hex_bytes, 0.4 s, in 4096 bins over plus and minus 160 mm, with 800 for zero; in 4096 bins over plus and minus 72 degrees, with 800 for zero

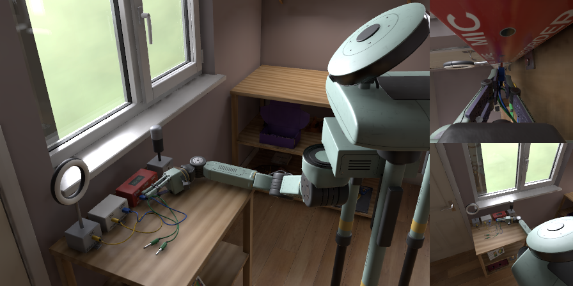R -276 864 1223, -73 7 -68, 12 99 -2, 11. Base. Camera 1664, -2 47 88, 100 3 0

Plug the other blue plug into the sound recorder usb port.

8427F782081980A7F2FFC800800800
